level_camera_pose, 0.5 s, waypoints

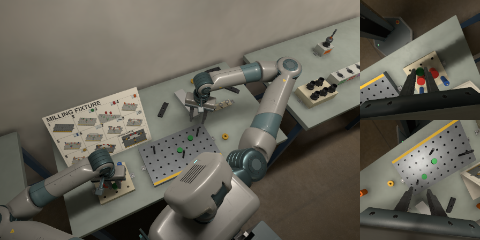R 121 978 648, 0 100 0, -97 0 24, 47. L -241 1043 340, 0 100 0, -100 0 -9, 27. Base. Camera 1136, 3 83 55, 100 -4 0
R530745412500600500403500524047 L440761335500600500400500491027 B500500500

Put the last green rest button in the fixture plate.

L462745359500600500400500509001
